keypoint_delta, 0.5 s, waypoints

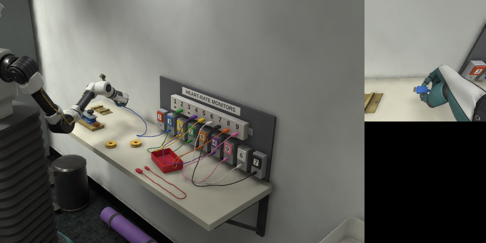R -353 841 2143, -16 83 53, 93 -5 36, 4, tips 12 33 124, 18 60 126, 7 45 63, -10 43 56, -22 42 51. Base. Camera 1829, 0 41 91, 100 -1 0

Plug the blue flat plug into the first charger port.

R549435419541507503536508488t509530487i504470485m500500500r500500500l500499501 B500500500
